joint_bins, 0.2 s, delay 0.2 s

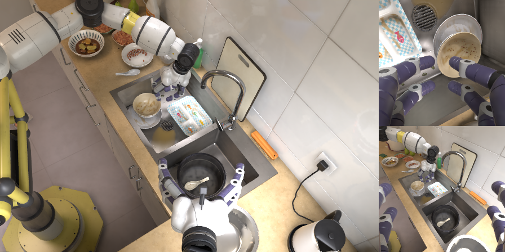R joints 70 45 -16 97 106 -91 69, 711 -316 685, 31 84 -45, 95 -32 6, 202, tips 29 -117 235, 29 116 235, -29 116 235, -29 -116 235. L joints 99 29 -112 69 -71 95 -145, 766 364 165, -30 12 -95, -95 2 31, 28, tips 29 26 235, 29 -27 235, -29 -27 234, -29 26 235. Torso joints 537. Camera 489 -672 1648, 21 47 -86, 96 -26 9

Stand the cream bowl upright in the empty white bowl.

128 128 128 128 128 128 128 255 128 128 128 128 128 128 128 128 128 128 128 128 146 145 126 176 98 112 159 35 128 128 128 128 128 128 128 128 128 128 128 128 128
